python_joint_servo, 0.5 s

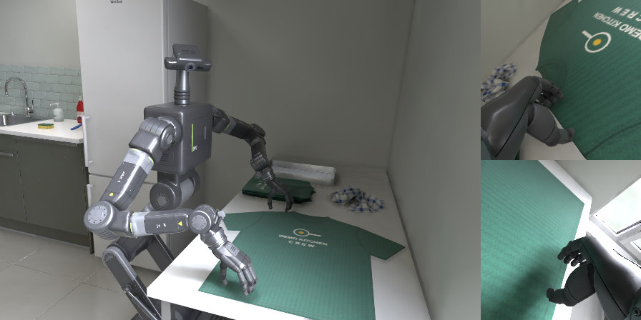R joints -13 45 11 115 40 -65 11, 382 -403 834, 0 0 -100, 100 0 0, 57, tips 15 11 124, 21 83 126, 4 83 125, -12 84 122, -27 86 109. L joints 53 59 -87 128 19 -70 82, 375 206 833, 0 0 -100, -100 0 0, 57, tips 15 -11 124, 21 -83 126, 4 -83 125, -12 -83 122, -27 -86 110. Torso joints 330. Base. Camera 645 -1245 1450, -29 92 -26, 95 31 4
right.servo_j([-0.220, 0.788, 0.186, 2.002, 0.705, -1.127, 0.198])
right.gripper.move(0.057)
right.move_thumb(0.015, 0.011, 0.124)
right.move_index(0.021, 0.083, 0.126)
right.move_middle(0.004, 0.083, 0.125)
right.move_ring(-0.012, 0.084, 0.122)
right.move_little(-0.027, 0.086, 0.109)
left.servo_j([0.925, 1.037, -1.517, 2.229, 0.333, -1.220, 1.424])
left.gripper.move(0.057)
left.move_thumb(0.015, -0.011, 0.124)
left.move_index(0.021, -0.083, 0.126)
left.move_middle(0.004, -0.083, 0.125)
left.move_ring(-0.012, -0.083, 0.122)
left.move_little(-0.027, -0.086, 0.110)
torso.move(0.330)
base.move(0.000, 0.000, 0.000)

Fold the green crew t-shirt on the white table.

right.servo_j([-0.222, 0.762, 0.158, 1.961, 0.666, -1.085, 0.187])
right.move_little(-0.028, 0.086, 0.109)
left.servo_j([0.886, 1.017, -1.528, 2.185, 0.275, -1.182, 1.437])
